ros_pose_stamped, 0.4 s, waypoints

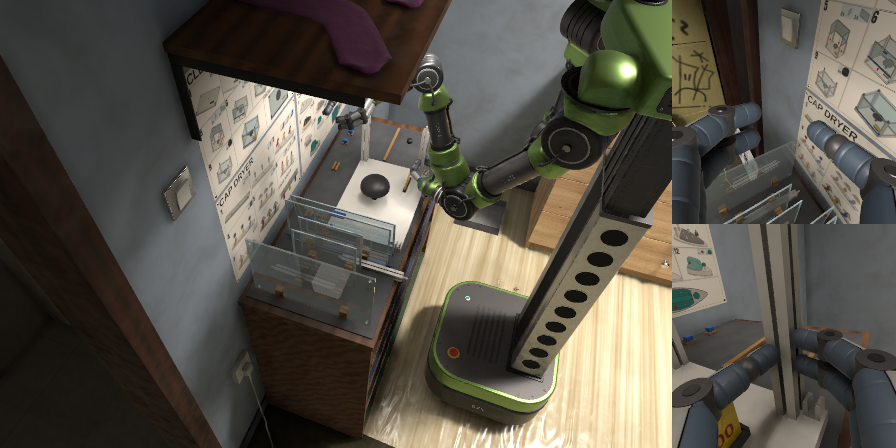R 443 -184 896, 49 -87 1, -87 -49 0, 10, tips 0 -13 144, 12 14 146, -12 14 145. L 597 246 1364, 51 81 -28, 84 -54 -3, 36, tips 0 27 145, 12 -26 146, -12 -26 146. Base. Camera 247 1138 2105, 24 -60 -76, -93 -36 0
right_pose: {position: {x: 0.4426, y: -0.1840, z: 0.8961}, orientation: {x: 0.609, y: -0.355, z: 0.612, w: 0.358}}
right_gripper: {position: 0.0097}
right_thumb: {thumb_x: 0.0000, thumb_y: -0.0126, thumb_z: 0.1435}
right_index: {index_x: 0.0115, index_y: 0.0142, index_z: 0.1456}
right_middle: {middle_x: -0.0115, middle_y: 0.0142, middle_z: 0.1455}
left_pose: {position: {x: 0.5972, y: 0.2462, z: 1.3636}, orientation: {x: -0.707, y: -0.377, z: -0.518, w: 0.299}}
left_gripper: {position: 0.0359}
left_thumb: {thumb_x: 0.0000, thumb_y: 0.0270, thumb_z: 0.1454}
left_index: {index_x: 0.0115, index_y: -0.0260, index_z: 0.1462}
left_middle: {middle_x: -0.0115, middle_y: -0.0260, middle_z: 0.1462}
base: {forward: 0.0000, left: 0.0000, turn_left: 0.000}

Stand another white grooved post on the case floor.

right_pose: {position: {x: 0.4426, y: -0.1846, z: 0.8954}, orientation: {x: 0.609, y: -0.357, z: 0.612, w: 0.357}}
right_gripper: {position: 0.0352}
right_thumb: {thumb_x: 0.0000, thumb_y: -0.0279, thumb_z: 0.1455}
right_index: {index_x: 0.0115, index_y: 0.0270, index_z: 0.1464}
right_middle: {middle_x: -0.0115, middle_y: 0.0270, middle_z: 0.1463}
left_pose: {position: {x: 0.5972, y: 0.2460, z: 1.3637}, orientation: {x: -0.710, y: -0.374, z: -0.519, w: 0.296}}
left_gripper: {position: 0.0360}
left_index: {index_x: 0.0115, index_y: -0.0261, index_z: 0.1461}
left_middle: {middle_x: -0.0115, middle_y: -0.0261, middle_z: 0.1462}
base: {forward: -0.0001, left: 0.0003, turn_left: 0.000}
